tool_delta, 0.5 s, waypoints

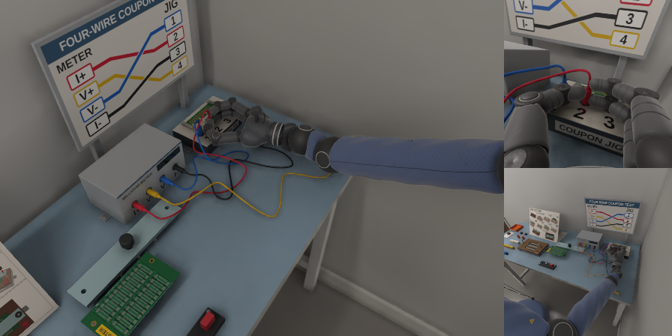R -115 699 834, -94 1 33, 33 -11 94, 4, tips 0 -14 159, 15 11 160, -15 12 161. Base. Camera 759, 0 73 68, 100 0 0

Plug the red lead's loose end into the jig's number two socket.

R498501500500500500509t500496500i500506500m500505499
